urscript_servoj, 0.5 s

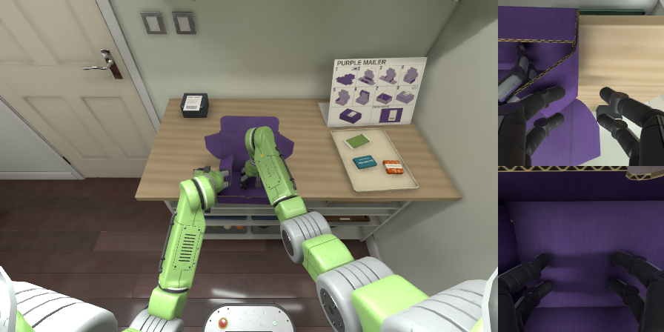R joints -18 26 17 57 139 121 67, 579 -30 17, 2 1 -100, 1 100 1, 71, tips 19 -43 146, 18 44 146, -18 43 146, -18 -43 146. L joints -14 -16 23 112 143 90 75, 544 124 123, 71 0 -71, 2 100 1, 39, tips 18 29 147, 18 -26 146, -18 -29 146, -18 29 147. Torso joints 740. Base. Head 0 53. Camera 104 1 759, 60 0 -80, 0 -100 0
servoj([-0.3223, 0.4477, 0.2959, 0.9870, 2.4200, 2.1113, 1.1771]) # right
rq_move(111) # right
set_thumb([0.019, -0.043, 0.146]) # right
set_index([0.018, 0.044, 0.146]) # right
set_middle([-0.018, 0.043, 0.146]) # right
set_ring([-0.018, -0.043, 0.146]) # right
servoj([-0.2527, -0.2739, 0.4009, 1.9570, 2.4966, 1.5685, 1.3129]) # left
rq_move(175) # left
set_thumb([0.018, 0.029, 0.147]) # left
set_index([0.018, -0.026, 0.146]) # left
set_middle([-0.018, -0.029, 0.146]) # left
set_ring([-0.018, 0.029, 0.147]) # left
set_torso([0.740])
set_base([0.000, 0.000, 0.0000])
set_head([0.0013, 0.9233])

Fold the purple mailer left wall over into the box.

servoj([-0.3167, 0.4518, 0.2790, 0.9762, 2.4451, 2.0891, 1.1799]) # right
rq_move(110) # right
set_index([0.018, 0.045, 0.147]) # right
set_ring([-0.018, -0.043, 0.148]) # right
servoj([-0.2989, -0.2439, 0.3769, 1.9137, 2.4766, 1.5342, 1.3864]) # left
rq_move(161) # left
set_index([0.018, -0.033, 0.147]) # left
set_middle([-0.018, -0.029, 0.147]) # left
set_ring([-0.018, 0.030, 0.147]) # left
